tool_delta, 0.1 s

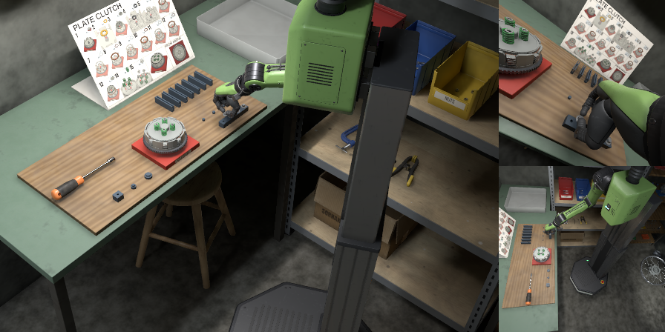R -24 1408 1727, -1 100 0, -73 0 68, 0, tips 18 35 107, 19 55 108, 7 44 67, -10 41 59. Base. Camera 2317, 3 69 73, 100 -4 0

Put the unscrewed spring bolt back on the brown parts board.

R496498502500500500501t500503498i500497498m500500500r500500500 B500500500
